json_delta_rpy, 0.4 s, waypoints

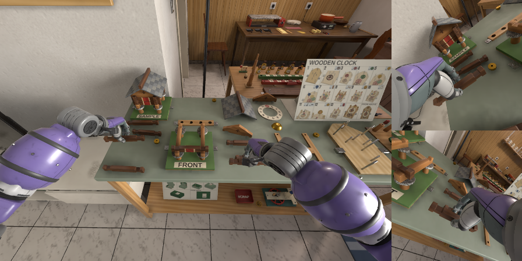R 427 -198 77, 0 0 -100, 100 -10 0, 11, tips 14 33 124, 24 57 126, 6 59 125, -10 42 57. L 538 302 77, 0 0 -100, -100 3 0, 11, tips 15 -33 124, 23 -60 125, 6 -58 125, -10 -43 56. Base. Head 0 48. Camera 148 0 553, 67 0 -74, 0 -100 0

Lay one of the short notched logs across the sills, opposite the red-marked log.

{"right": {"position": {"x": 96.5, "y": 86.4, "z": 48.1}, "rotation": {"roll": 0.3, "pitch": -0.3, "yaw": 0.7}, "grip": 0.00, "thumb": {"thumb_x": 2.6, "thumb_y": 19.5, "thumb_z": -6.8}, "index": {"index_x": -2.5, "index_y": -11.3, "index_z": -4.8}, "middle": {"middle_x": -0.9, "middle_y": -8.1, "middle_z": -4.1}, "ring": {"ring_x": -0.2, "ring_y": 0.2, "ring_z": -0.2}}, "left": {"position": {"x": 0.0, "y": 0.0, "z": 0.1}, "grip": 0.00, "thumb": {"thumb_x": 0.1, "thumb_y": -18.0, "thumb_z": -6.0}, "index": {"index_x": -0.9, "index_y": 6.6, "index_z": -2.2}, "middle": {"middle_x": 0.0, "middle_y": 11.4, "middle_z": -5.5}, "ring": {"ring_x": 0.0, "ring_y": 0.8, "ring_z": -0.4}}}
